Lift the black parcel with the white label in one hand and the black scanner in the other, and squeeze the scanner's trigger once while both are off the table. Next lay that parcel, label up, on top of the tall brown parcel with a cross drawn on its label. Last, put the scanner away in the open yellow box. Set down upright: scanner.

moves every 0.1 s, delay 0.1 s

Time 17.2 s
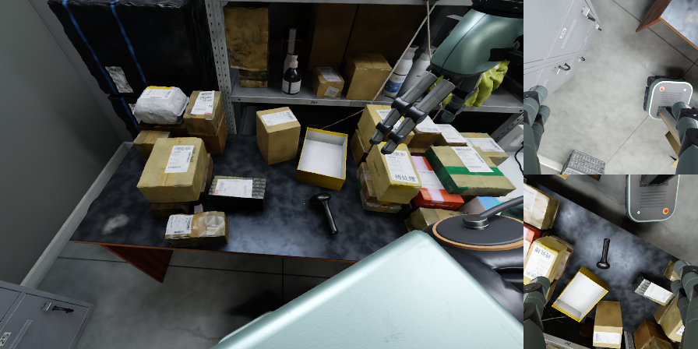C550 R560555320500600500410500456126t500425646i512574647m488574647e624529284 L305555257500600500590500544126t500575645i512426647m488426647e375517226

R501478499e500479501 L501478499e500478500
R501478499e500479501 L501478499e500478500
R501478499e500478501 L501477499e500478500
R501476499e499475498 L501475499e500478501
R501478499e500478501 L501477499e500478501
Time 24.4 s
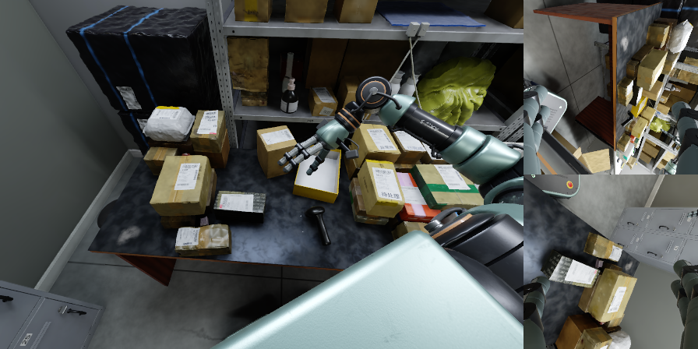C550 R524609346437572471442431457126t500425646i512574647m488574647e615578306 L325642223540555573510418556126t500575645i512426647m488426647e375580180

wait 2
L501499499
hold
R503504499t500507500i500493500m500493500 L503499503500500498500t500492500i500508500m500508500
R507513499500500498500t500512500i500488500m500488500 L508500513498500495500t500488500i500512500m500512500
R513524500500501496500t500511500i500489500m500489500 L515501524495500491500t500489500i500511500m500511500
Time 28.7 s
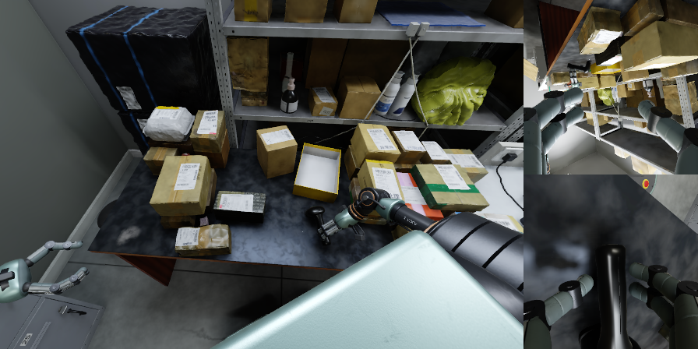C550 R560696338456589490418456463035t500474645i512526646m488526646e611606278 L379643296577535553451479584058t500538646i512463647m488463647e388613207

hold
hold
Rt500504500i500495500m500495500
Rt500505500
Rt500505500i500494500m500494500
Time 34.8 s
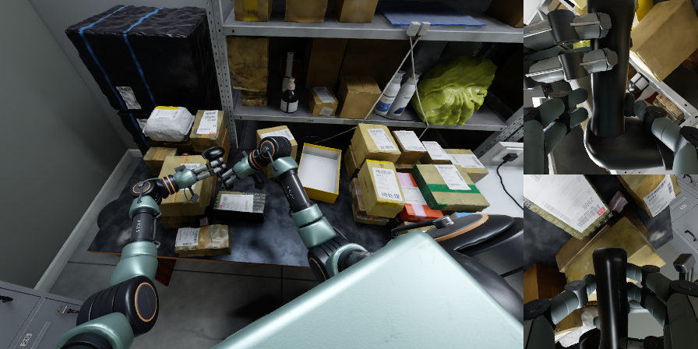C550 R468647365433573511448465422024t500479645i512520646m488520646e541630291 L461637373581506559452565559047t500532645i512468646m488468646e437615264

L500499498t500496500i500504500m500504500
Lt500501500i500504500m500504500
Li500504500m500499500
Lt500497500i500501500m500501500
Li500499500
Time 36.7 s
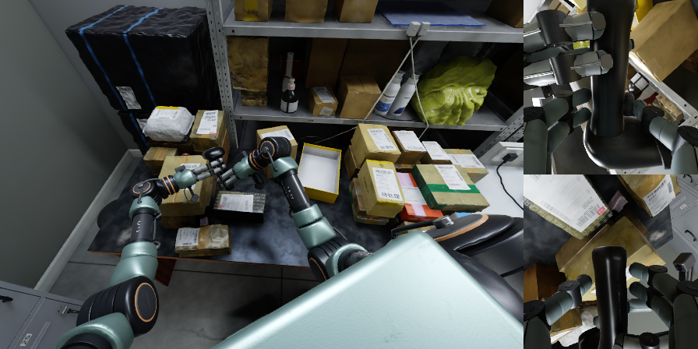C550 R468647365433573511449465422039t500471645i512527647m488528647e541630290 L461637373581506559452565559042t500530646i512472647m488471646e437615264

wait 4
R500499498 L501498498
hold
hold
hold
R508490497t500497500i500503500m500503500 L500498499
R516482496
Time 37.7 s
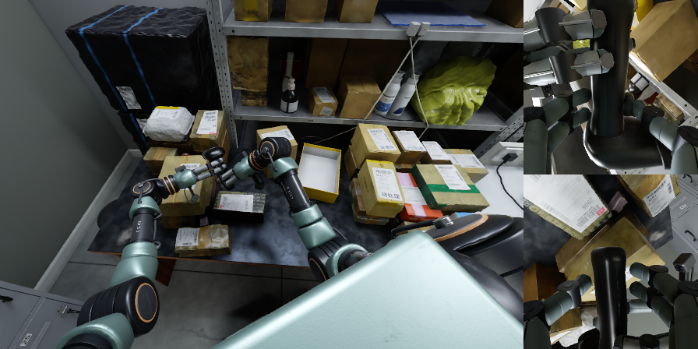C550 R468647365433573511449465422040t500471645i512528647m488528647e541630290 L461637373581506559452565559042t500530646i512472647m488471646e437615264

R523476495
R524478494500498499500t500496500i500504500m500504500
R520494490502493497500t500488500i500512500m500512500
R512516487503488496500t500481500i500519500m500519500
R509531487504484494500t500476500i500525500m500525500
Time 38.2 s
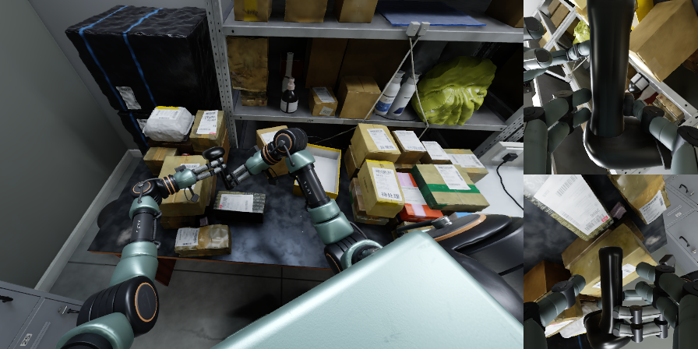C550 R479640361434575509453468418059t500461645i512537647m488537647e551630293 L461637373581506559452565559042t500530646i512472647m488471646e436615264

R508537490505483493500t500479500i500522500m500522499 L499498498
R508542497506483493500m500514499
R508545504506483493500
R509545511506484493500
R508541513506485493500
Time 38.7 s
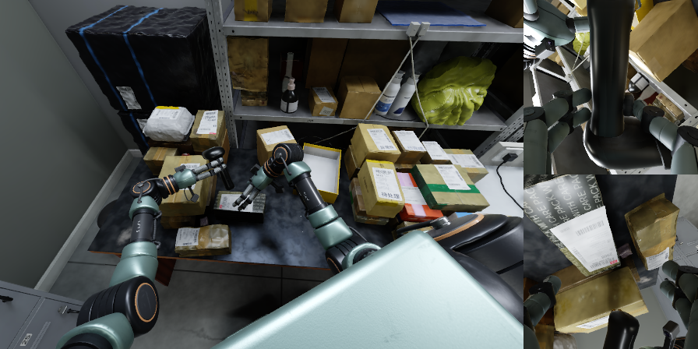C550 R483662360443582497477480405108t500437646i512562647m488562647e552631291 L461636373581506559452565559042t500530646i512472647m488471646e437615264

R507533511505488494500
R504522508504492496500
R502510503502496498500
hold
hold
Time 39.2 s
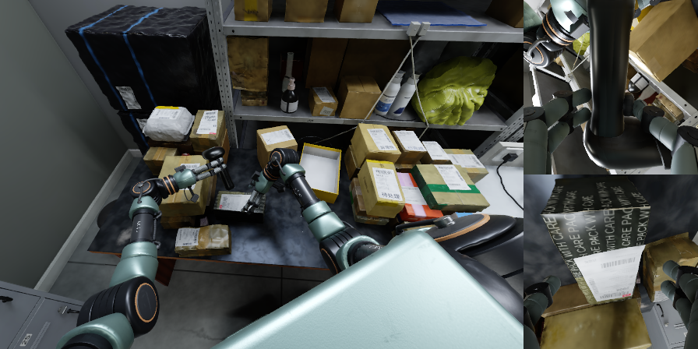C550 R486675365449586493491487401108t500437646i512562647m488562647e549629295 L461637373580506559452565559042t500530646i512472647m488471646e437615264

hold
R496506500
R491514500501501500500
R488519500
R488520500
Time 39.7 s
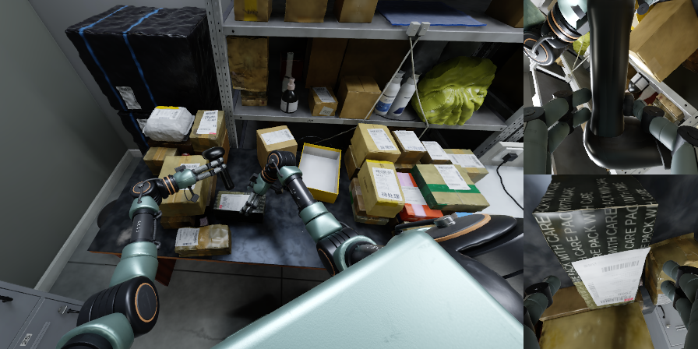C550 R484679365449586494490488401108t500437646i512562647m488562647e547629295 L461637373581506559452565559042t500530646i512472647m488471646e437615264

R488519501
R490517501
R491514500
R493511499
R496506499
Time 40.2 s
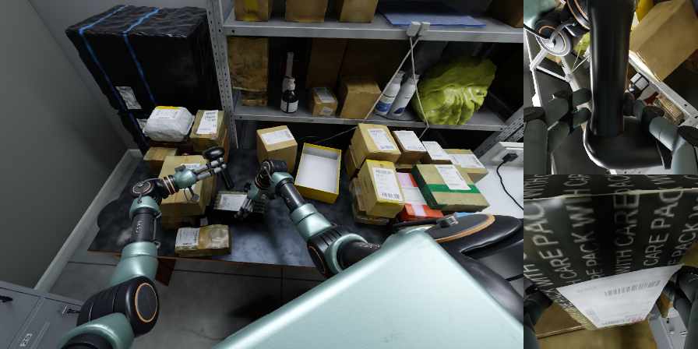C550 R478689366449586494490488401108t500437646i512562647m488562647e541628296 L461637373581506559452565559042t500530646i512472647m488471646e437615264

hold
hold
Rt500505500i500497500m500496500
Rt500506500i500496500m500495500
Ri500496500m500495500
Ri500496500m500495500
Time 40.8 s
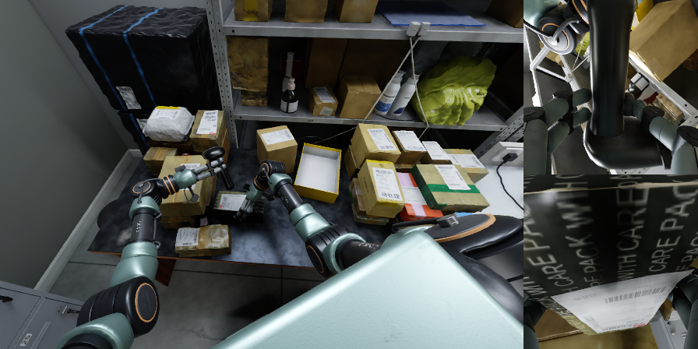C550 R478690366449586495490488401102t500441646i512560647m488559647e540628297 L461637373581506559452565559042t500530646i512472647m488471646e437615264

Ri500496500m500495500
Rt500501500i500496500m500495500
Rt500502500i500496500m500495500
Rt500503500i500496500m500499500
Rt500504500i500496500
Rt500499500i500496500
Ri500495500
Rt500503500i500498500m500497500
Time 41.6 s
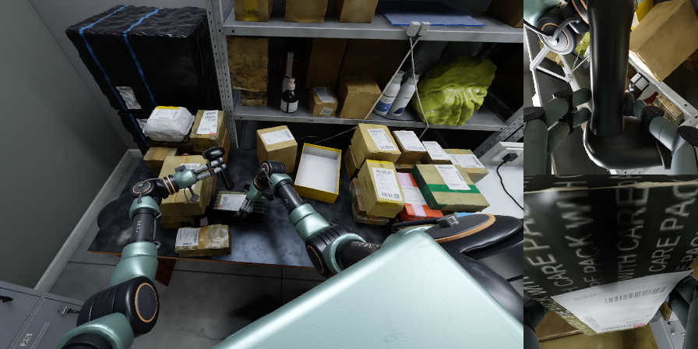C550 R478690366449586495490488401092t500444646i512551647m488554646e540628297 L461637373581506559452565559042t500530646i512472647m488471646e437615264

Rt500511500i500493500m500491500
Rt500518500i500488500m500487500
Rt500518500i500486500m500486501
Rt500519499i500485499m500484500
hold
hold
Ri500486500
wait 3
R500498500
hold
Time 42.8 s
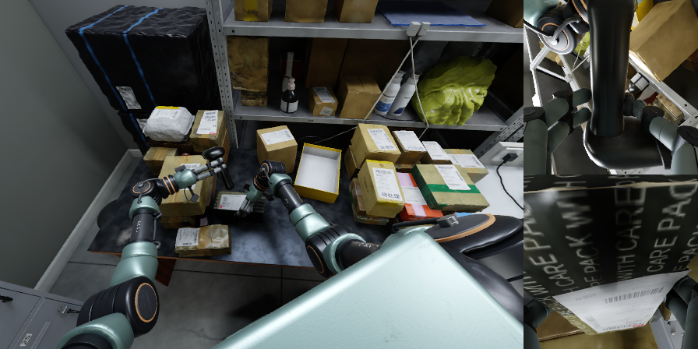C550 R478690366449586495490488401084t500448645i512548647m488550646e540628297 L461637373581506559452565559042t500530646i512472647m488471646e437615264

hold
hold
R500488499
R500478500
R502470503500502500500
R505467507500504500500
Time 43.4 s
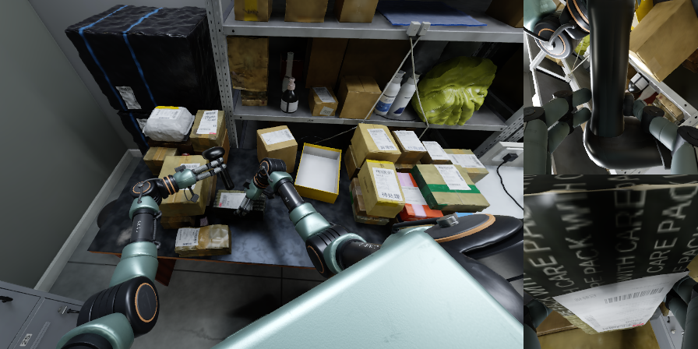C550 R478686366449586495490488401084t500448645i512548647m488550646e540628296 L461637373581506559452565559042t500530646i512472647m488471646e437615264

R510465517500507499500
R514463526500510499500
R515464531500512499500
R514463533500513499500
R512460533500514499500
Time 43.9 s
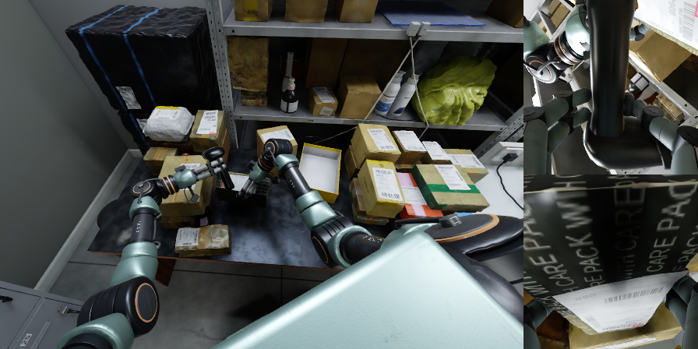C550 R483669376450587502476488404084t500448645i512548647m488550646e544625302 L461637373581506559452565559042t500530646i512472647m488471646e437615264

R510460531500514499500
R509458530500514499500
R508460528500513500500
R509462528501512500500
R510466526501511500500
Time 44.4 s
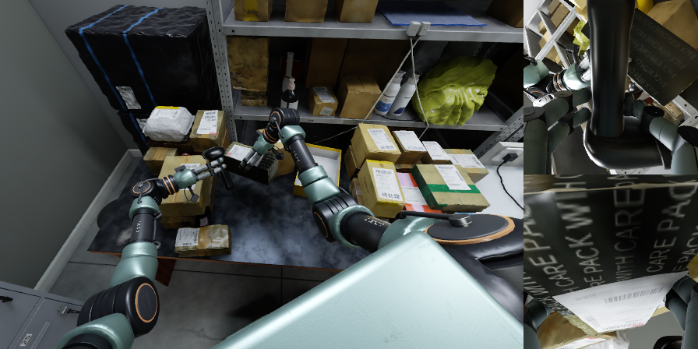C550 R488649394453587513453488413084t500448645i512548647m488550647e545617314 L461637373581506559452565559042t500530646i512472647m488471646e437615264

R508474520501509500500
R506482513501506500500
R503490505500503500500
hold
hold
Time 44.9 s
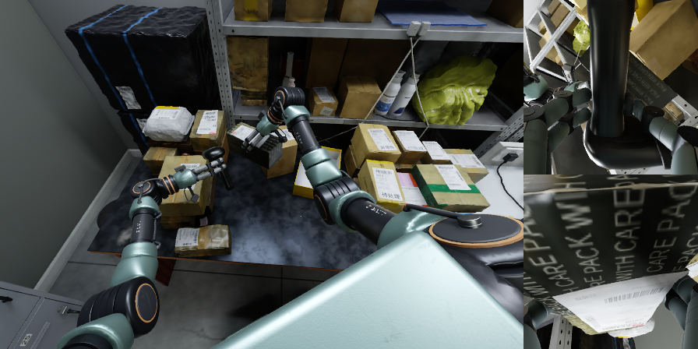C550 R492638404456587520441488420084t500448645i512548647m488550647e545611321 L461637373581506559452565559042t500530646i512472647m488471646e437615263

hold
hold
hold
R499498497
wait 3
Lt500493498i500505499m500504499
Lt500487496i500509497m500509498
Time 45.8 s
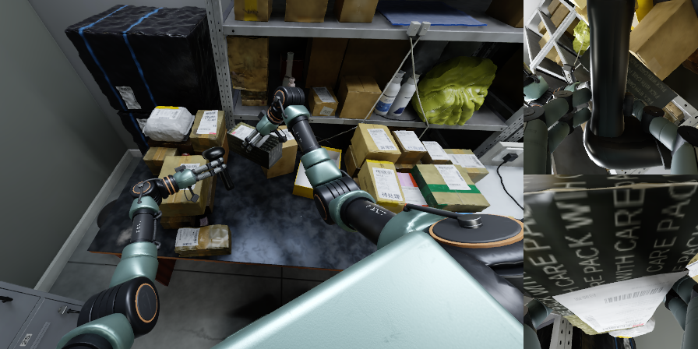C550 R491638404456587520441488420084t500448645i512548647m488550647e545611321 L461637373581506559452565559042t500530646i512472647m488471646e437615263

Lt500482494i500513496m500513497
hold
Lt500483495i500513497m500512497
hold
hold
hold
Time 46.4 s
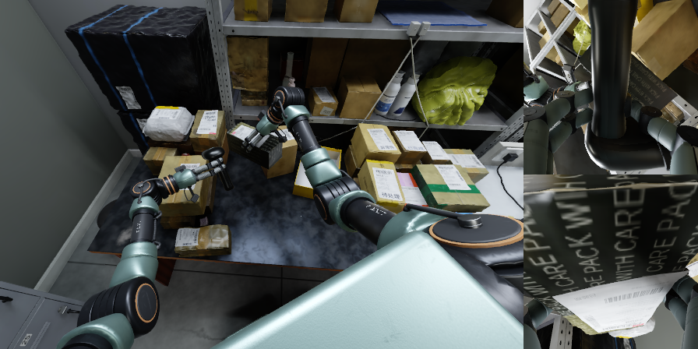C550 R491638404456587520441488420084t500448645i512548647m488550647e545611321 L461637373581506559452565559035t500527645i512475646m488475646e437615263

hold
L500498497
hold
R500497497
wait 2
Lt500488497i500507499m500507499
Lt500491498i500505499m500505499
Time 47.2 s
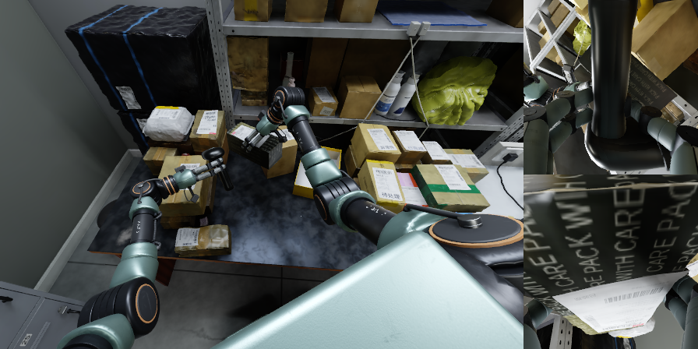C550 R491638404456587520441488420084t500448645i512548647m488550647e545611321 L461637373581506559452565559035t500527645i512475646m488475646e437615263

Lt500493499i500504500m500503500
Lt500495499i500503500m500503500
Lt500495499i500502500m500502500
Lt500496499
R501497500 Lt500496499i500502499m500502499
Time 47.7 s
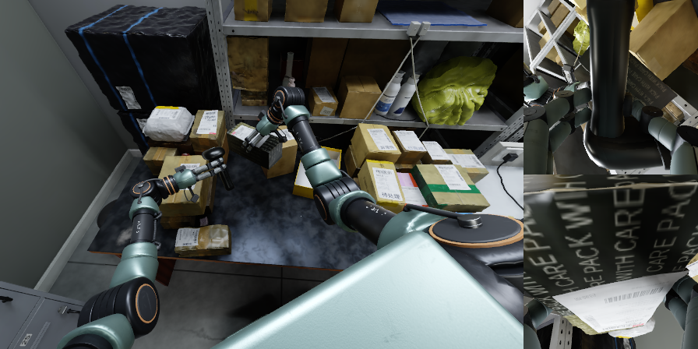C550 R491638404456587520441488420084t500448645i512548647m488550647e545611321 L461637373581506559452565559039t500529645i512473647m488473647e437615263

R507494508501503501500 Lt500496499
R514490518501507501500 Lt500496499
R524490529501511501500
R531492537501514501500 Lm500502500
R536495540501516502500
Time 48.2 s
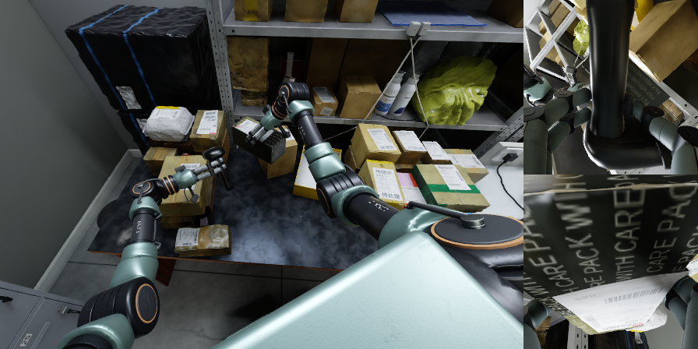C550 R497636411457587524434488426084t500448645i512548647m488550647e547608324 L461637373581506559452565559041t500530646i512472647m488472647e437615263

R535496539501516502500
R532499535501514501500
R526501527501511501500
R515508515501507500500
R506513504
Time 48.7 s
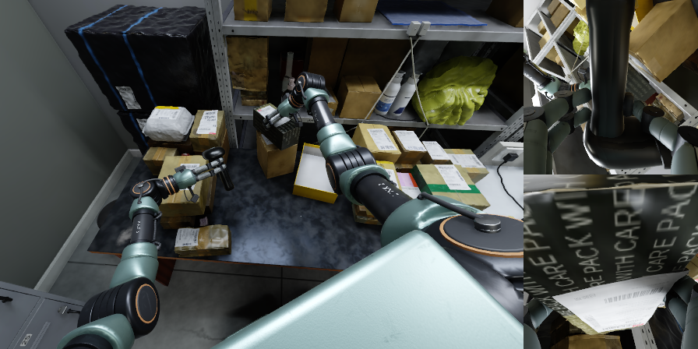C550 R514636431461585535418486444084t500448645i512548647m488550647e550596332 L461637373580506559452565559041t500530646i512472647m488472647e437615263

R500514498
R499508497
R499503497
hold
R501499497
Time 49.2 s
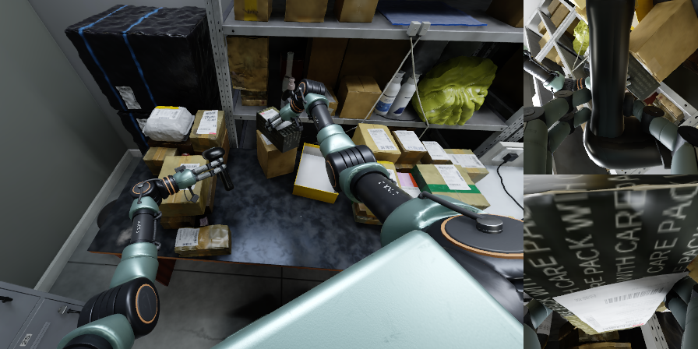C550 R515642433463585537417487446084t500448645i512548647m488550647e550596333 L461637373581506559452565559041t500530646i512472647m488472647e437615263

hold
R501500498t500513500i500490500m500489500
Rt500504500i500497500m500496500
Rt500499500i500501500m500501500 L500498498
Rt500498500i500502500m500502500
Rt500497500i500502500m500502500
Rt500496500i500503500m500503500
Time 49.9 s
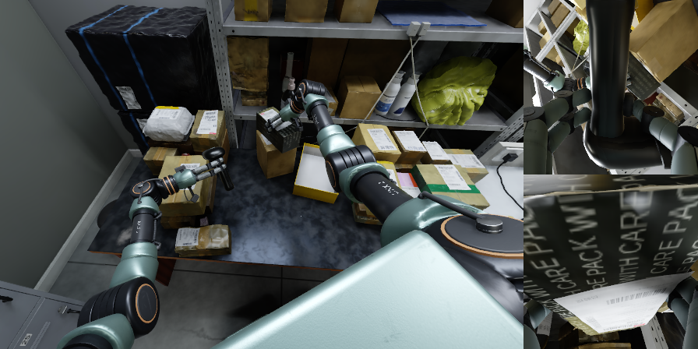C550 R515643433463585537417487446089t500446645i512551647m488553646e550596333 L461637373581506559452565559041t500530646i512472647m488472647e437615263

Rt500492500i500509500m500508500
Rt500494500
Rt500497500i500505500m500503500
Ri500501500
R499496497t500498500i500502500m500501500
R502489493t500496500i500503500m500503500
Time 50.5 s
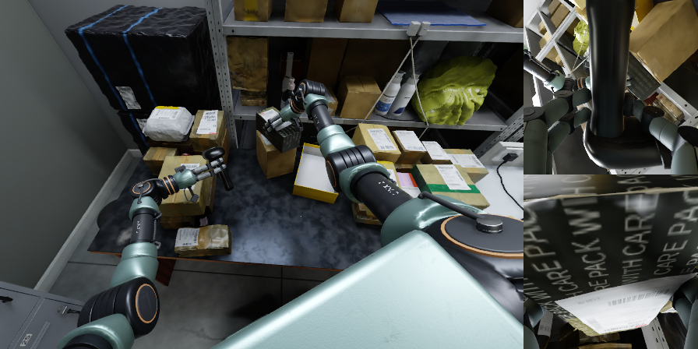C550 R515643433463585537417487446104t500439645i512560647m488560646e550596333 L461637373581506559452565559041t500530646i512472647m488472647e437615263

R506480489t500497500
R508472485
R506470481500499501500t500507500i500496500m500495500
R498471474499497501500t500514500i500489500m500488500
R487475466498494501500i500489500m500488500
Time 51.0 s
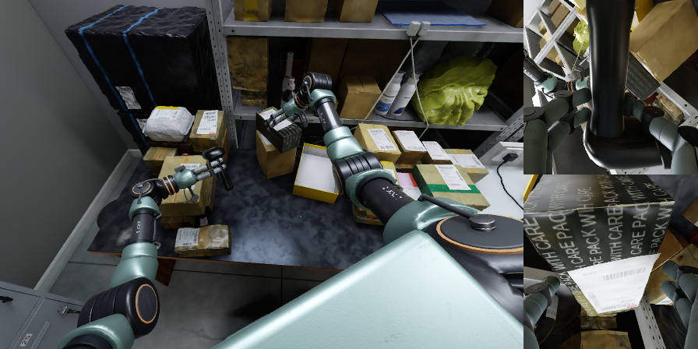C550 R518633428462585537417487446107t500437645i512562647m488562646e556600330 L461637373581506559452565559041t500530646i512472647m488472647e437615263

R478479460497492501500t500500501i500489500m500488500
R474482457497491502500t500493500i500489500m500488500
R472487455497491503500i500489500m500488500
R473493454496491503500i500489500m500488500
R472499452495490503500i500488500m500489500
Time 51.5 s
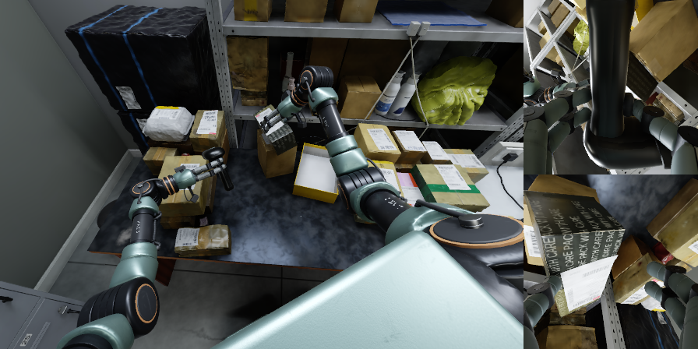C550 R508623409456585529425483436090t500436645i512544647m488542646e558607324 L461637373581506559452565559041t500530646i512472647m488472647e437615263

R472505453495491503500t500512501i500500499m500499500
R471510454495491504500t500520501i500496499m500496499
R472511456495491505500t500519501i500496499m500495499
R472510456495491505500t500514500i500493499m500493499
R472511456495491504500t500510500i500493500m500493500
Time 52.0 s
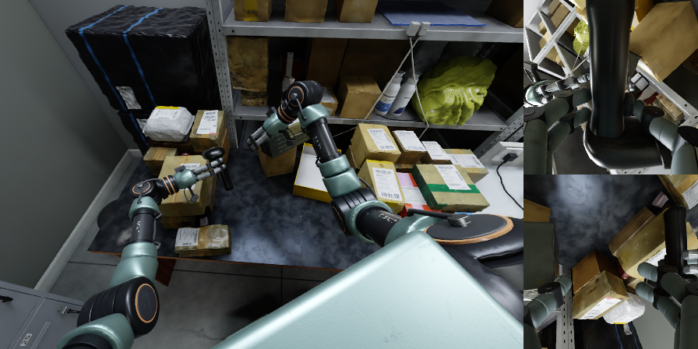C550 R494625385448584516437475427065t500452646i512535646m488533646e556617315 L461637373581506559452565559041t500530646i512472647m488472647e437615264

R473511461496492503500t500510499i500492499m500492499
R474512465496493503500t500505500i500500501m500502501
R479510474497495503500t500505500
R486506483498497502500t500501500i500502501m500504501
R493503491499498501500t500507499i500496499m500496499
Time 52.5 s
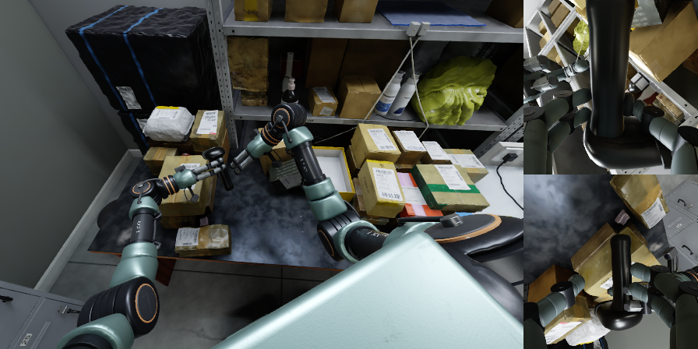C550 R481632366442582503448466421048t500464645i512529646m488529646e547624304 L461636373581506559452565559041t500530646i512472647m488472647e437615264

R498500496t500503500i500501500m500501500
hold
hold
hold
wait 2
R501499500
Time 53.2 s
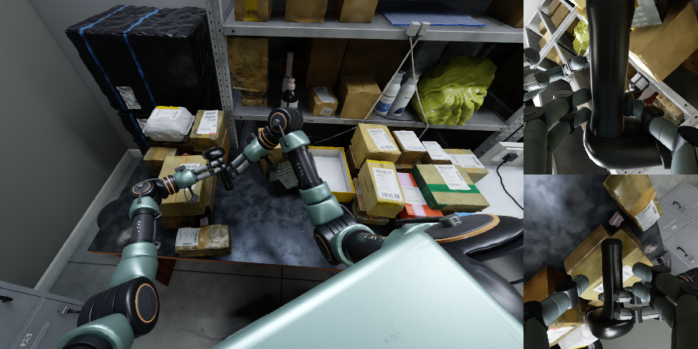C550 R479633364442581501450465421045t500468645i512530646m488530646e545625303 L461636373581506559452565559041t500530646i512472647m488472647e437615264

hold
R500499499
hold
hold
R504504500501502503500
R508510501503504507500
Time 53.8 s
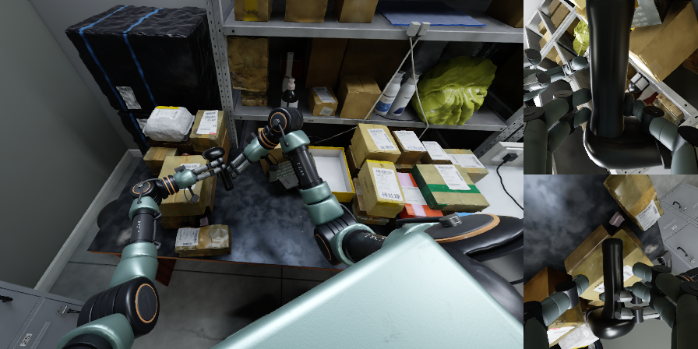C550 R479633364441581501450465421045t500468645i512530646m488530646e546625303 L461637373581506559452565559041t500530646i512472647m488472647e437615264

R514517503504507511500
R517520504505508515500
R519523503505510516500
R519522502505510516500t500496500i500505500m500505500
R518520502505510516500t500487500i500513500m500513500
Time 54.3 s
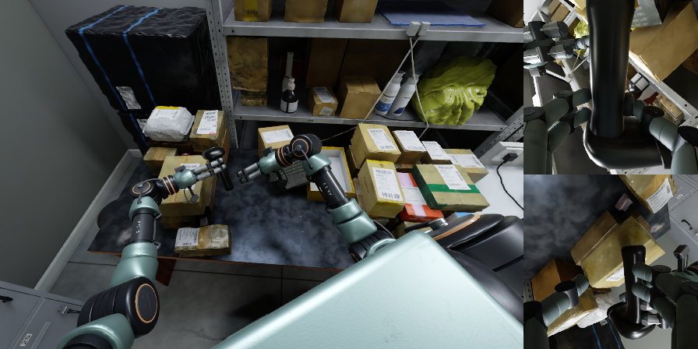C550 R486643367426565516448459425046t500468645i512531646m488530646e566628293 L461637373581506559452565559041t500530646i512472647m488472647e436615264

R518520502505511516500t500480500i500521500m500521500
R518519501505512516500t500475500i500525500m500525500
R518519500505512515500t500481500i500521500m500521500
R517519500505513514500t500487500
R516518499505514514500
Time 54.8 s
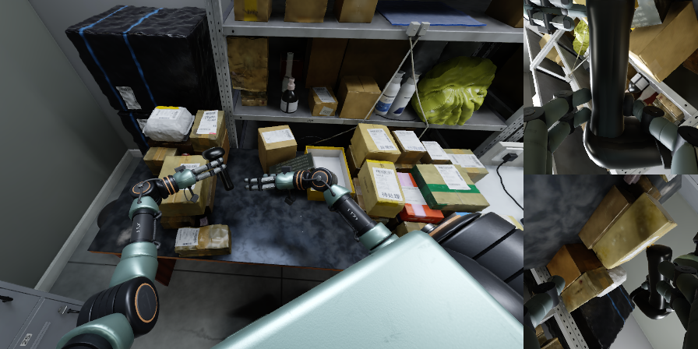C550 R496653369416541536447449432103t500440646i512560647m488560647e583627279 L461637373581506559452565559041t500530646i512472647m488472647e436615264

R515517499505514513500
R515517499504514512500
R513514499504513511500
R511512499503513510500
R509510500502513508500
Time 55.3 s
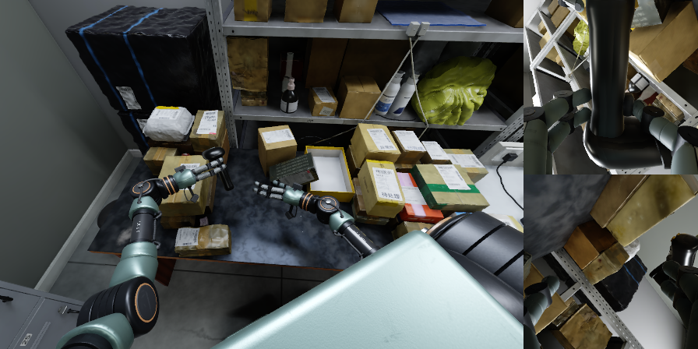C550 R504662370421519558443442442110t500435646i512563647m488562647e584628268 L461637373581506559452565559041t500530646i512472647m488472647e436615264

R508510500502513508500
R508509499502512508500t500501500
R508509500502512507500
R507508501501512507500
R507508501501513507500
